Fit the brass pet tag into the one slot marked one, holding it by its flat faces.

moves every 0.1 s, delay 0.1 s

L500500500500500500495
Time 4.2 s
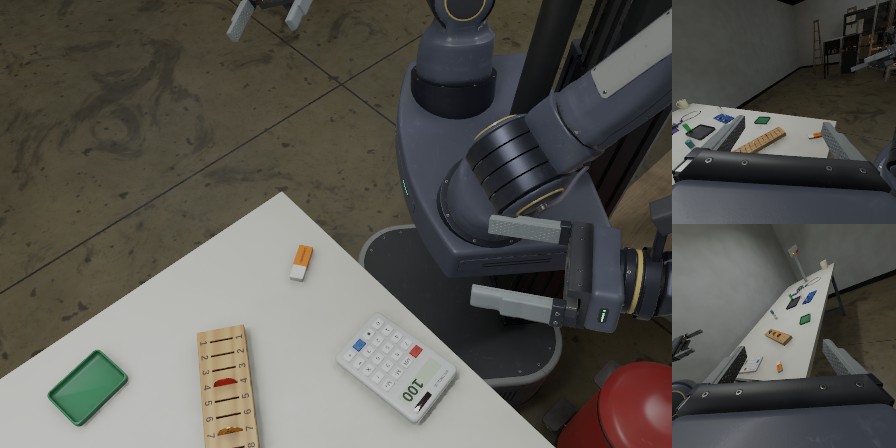C554 R468642442469517406417544535110e538575513 L536632334406514530533528590110e606584382

L495502499500499499500
L488504496501497496486
L478508493502495493500
L470512490502494491486
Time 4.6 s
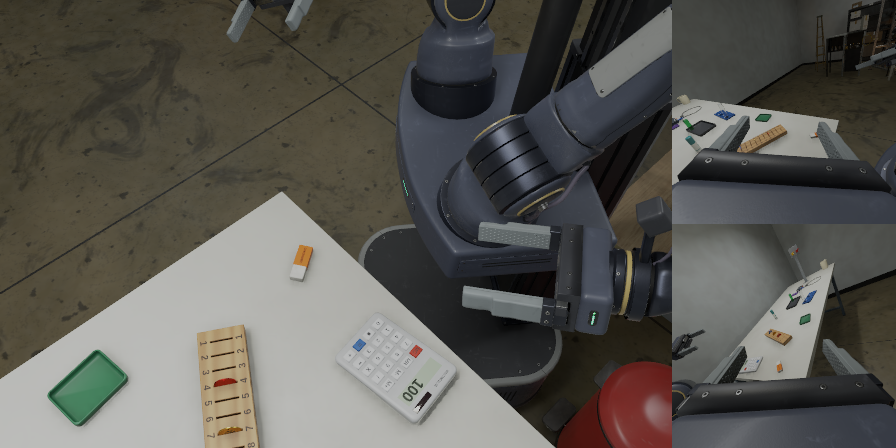C554 R468642442469517406417544535110e538576513 L532633332405518527531526591096e605583382

L463515487502492489500
L459517486503491487488
L457519486503490486500
L457519485503490486488
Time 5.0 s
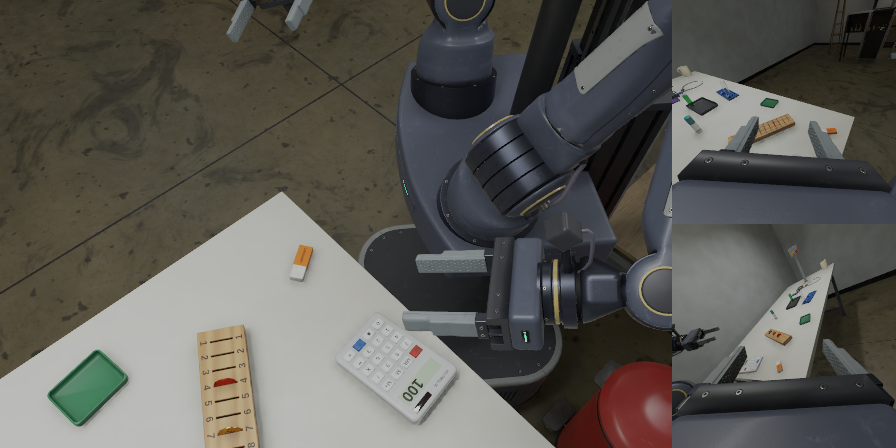C554 R468642442469517407417544535110e538575513 L515640327408534518525517595071e595578378

L457520485503490486500
L457521485503490486488
L457522485502490486500
L458523485502489486488
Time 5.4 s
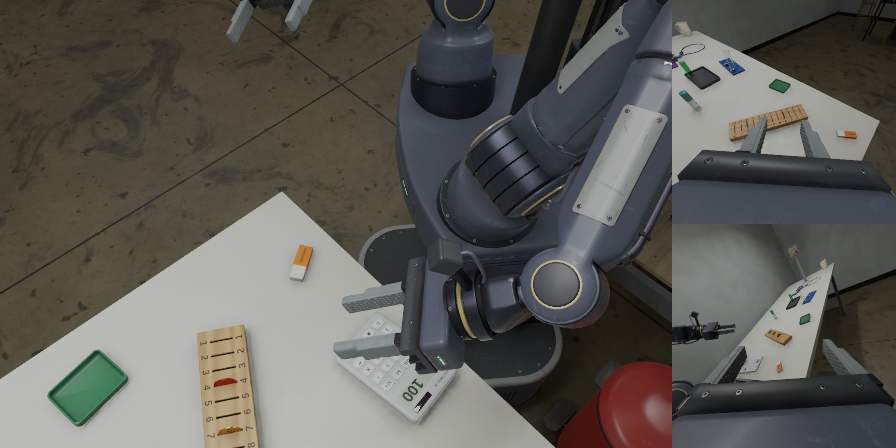C554 R468642442469517407417544535110e538575513 L497649321415552507514509599047e585575371

L460524486503489486500
L460525486503490486493
L462527487502490487500
L463529487502490487500
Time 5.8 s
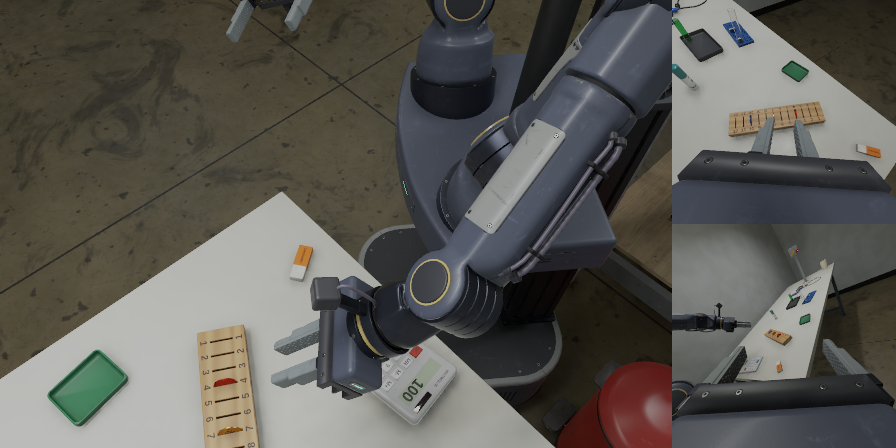C554 R468642442469517407417544535110e538575513 L479661315428569498501503600028e570574361

L468529489502491487500
L474530491502491488500
L482528493502492490500
L488525496501494492500
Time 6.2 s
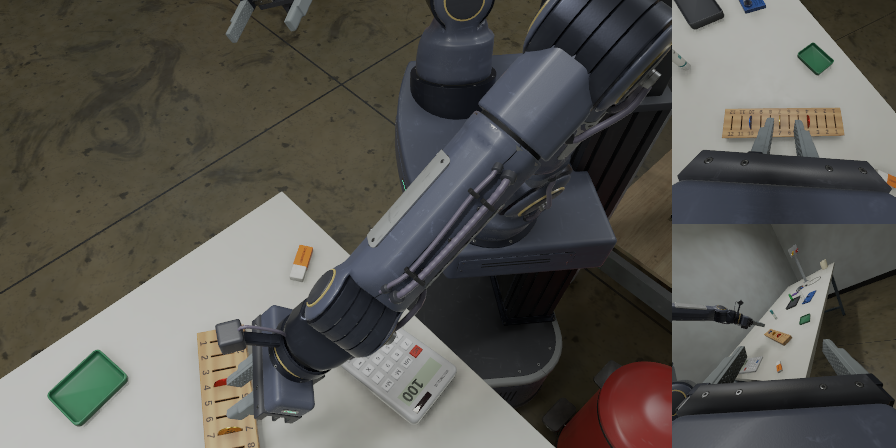C554 R468643442469517407417544535110e538575513 L466674310443582492488501599028e552577351

L494519498501496495500
L499514499501497496500
L501509499
L501505500500499499500
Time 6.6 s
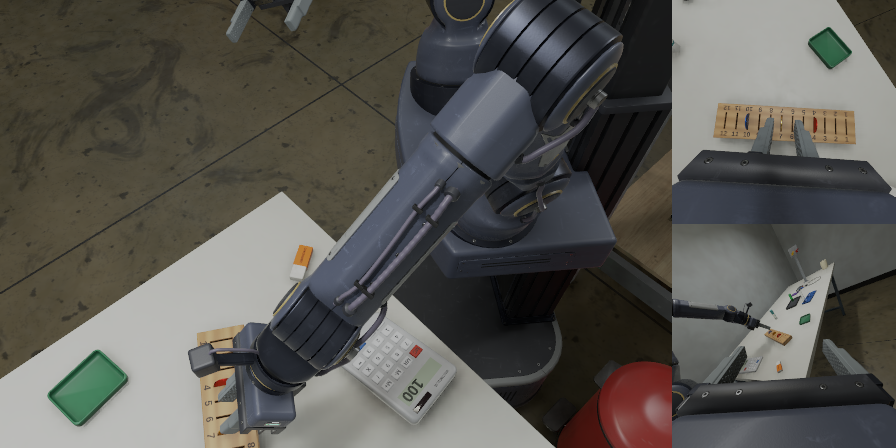C554 R468642442469517406417544535110e538575513 L464682309450586491482500598028e542580348

L501502500500499499500
hold
L500500501
hold
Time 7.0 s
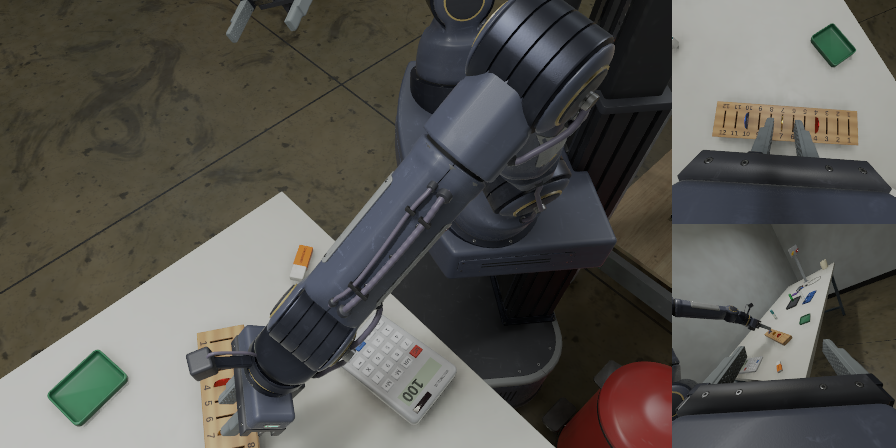C554 R468643442469517406417544535110e538575513 L464683309451587490481500598028e541580348

hold
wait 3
L502498501
hold
hold
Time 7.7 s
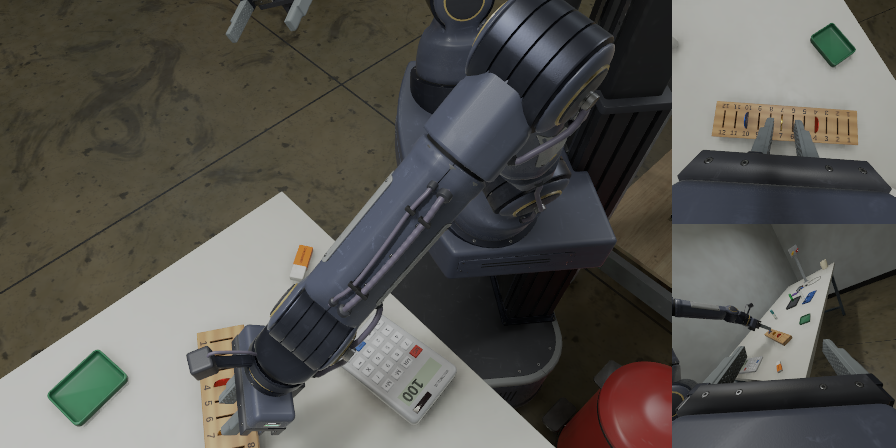C554 R468643442469517406417544535110e538575513 L464683309451587490481500598028e541580348

hold
L501503499
L500508498
L500513499
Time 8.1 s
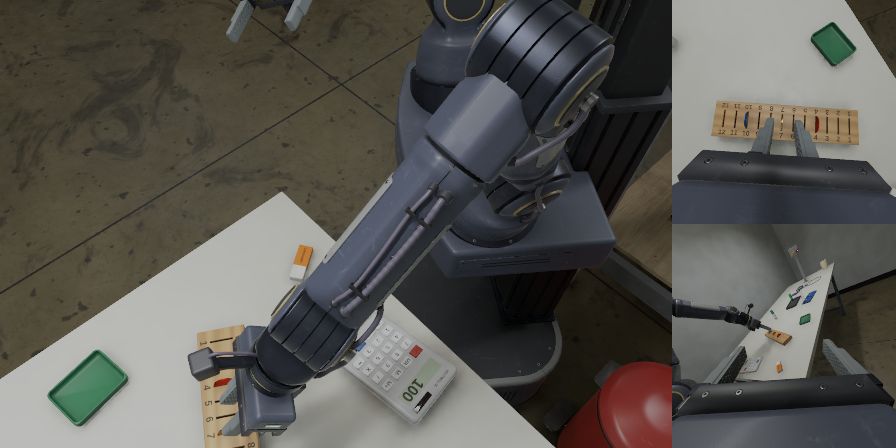C554 R468643442469517406417544535110e538575513 L464684309451587490481500598028e540580348

L500517499
L501516500
L501514500500499500500
L501510500
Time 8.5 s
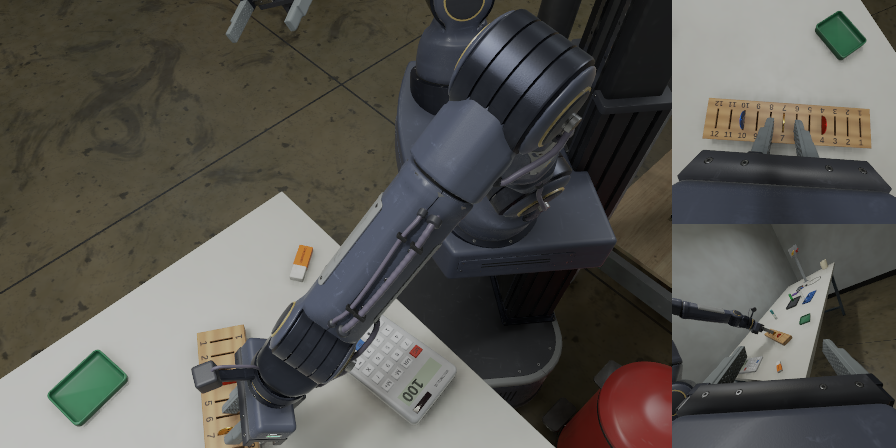C554 R468643442469517406417544535110e538575513 L464691308451587490481500598028e537583345

L501507500
L501504500
L501502501
hold
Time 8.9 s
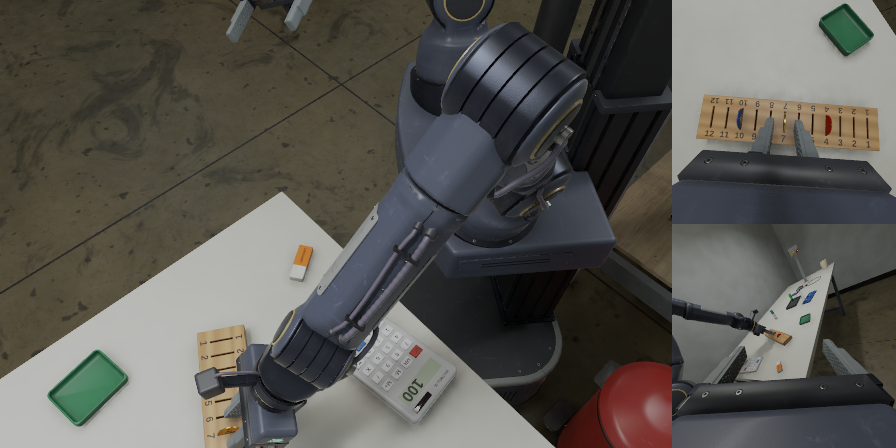C554 R468643442469517406417544535110e538575513 L464694308451587490480500598028e535584343

hold
L501499500500500500472
hold
hold
L500499501
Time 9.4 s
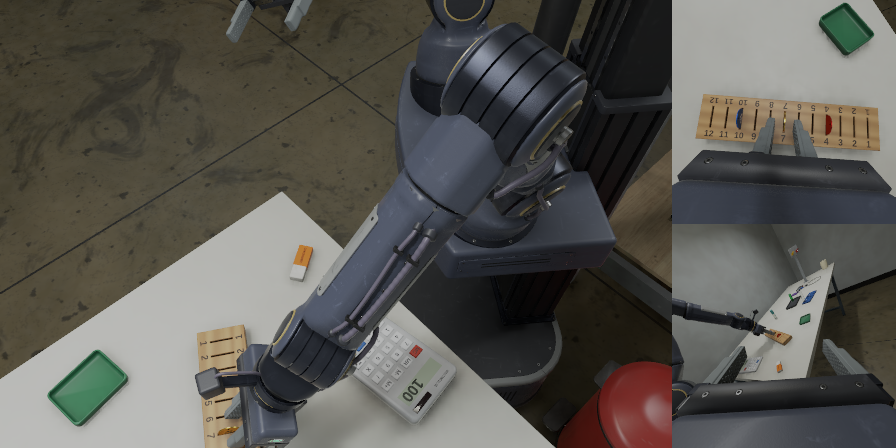C554 R468643442469517406417544535110e538575513 L464694308451587490480500598018e535584343

hold
hold
hold
hold
L501498500
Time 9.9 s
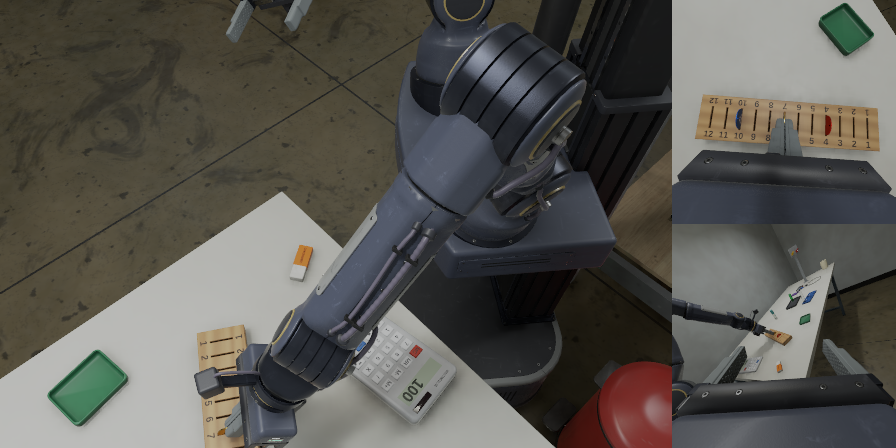C554 R468643442469517406417544535110e538575513 L464694308451587490480500598000e535584343

L501496500
L501493501
L501490501
L501488500
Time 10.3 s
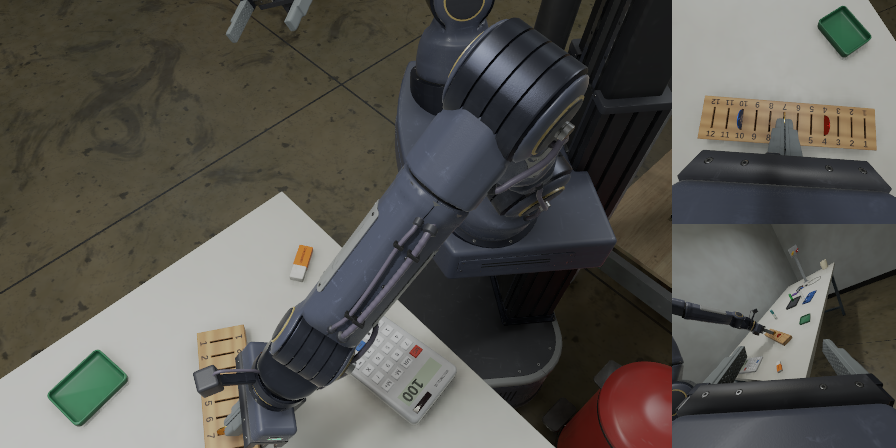C554 R468643442469517406417544535110e538575513 L464693308451587490480500598000e536584343

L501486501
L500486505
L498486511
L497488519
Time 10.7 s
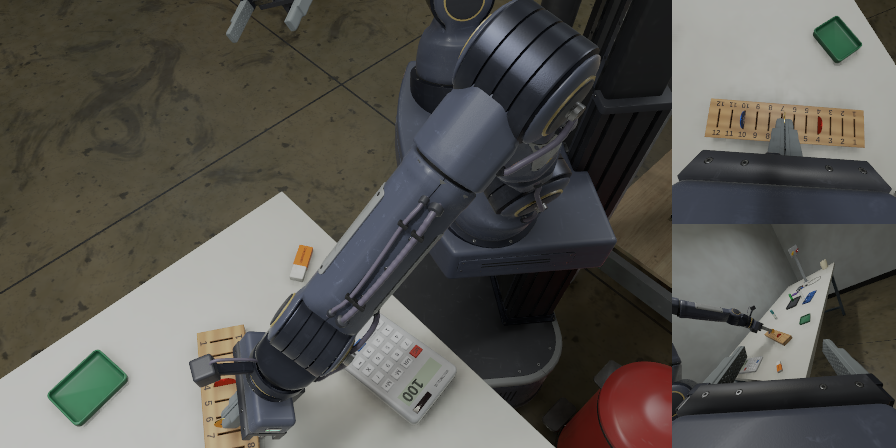C554 R468643442469517406417544535110e538575513 L463687310451587490480500598000e538581346

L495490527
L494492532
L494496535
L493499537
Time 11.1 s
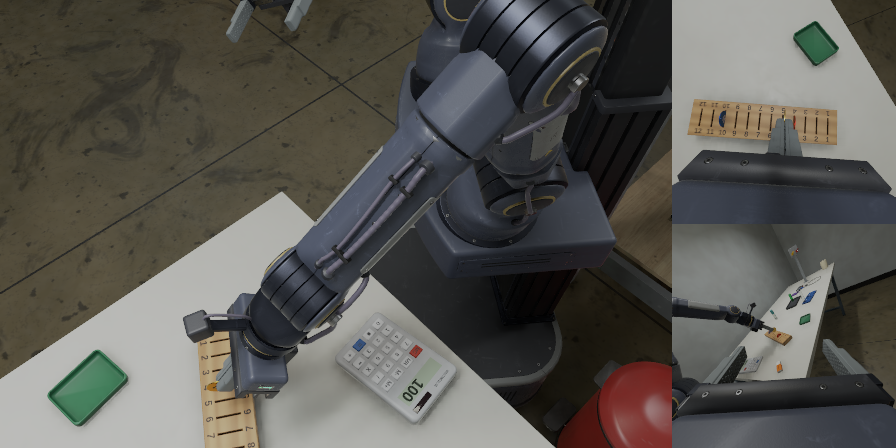C554 R468643442469517406417544535110e538575513 L461684321451587490480500598000e540578352

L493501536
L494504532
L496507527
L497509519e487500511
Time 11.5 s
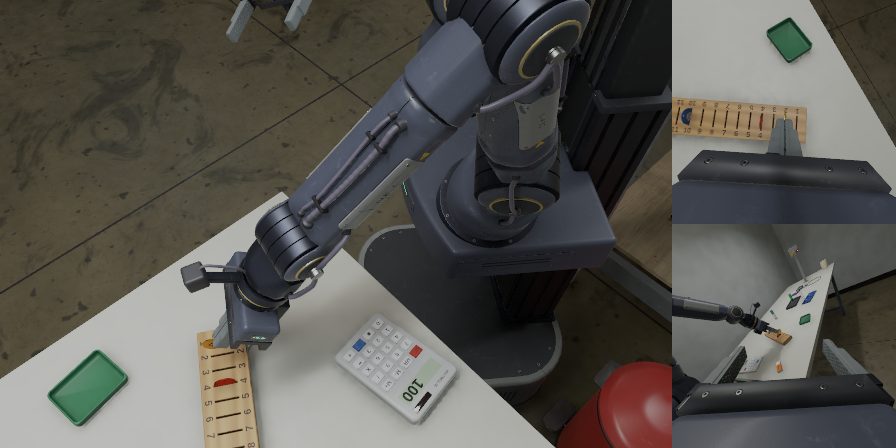C554 R468643442469517406417544535110e538575513 L458685336451587490480500598000e537576359

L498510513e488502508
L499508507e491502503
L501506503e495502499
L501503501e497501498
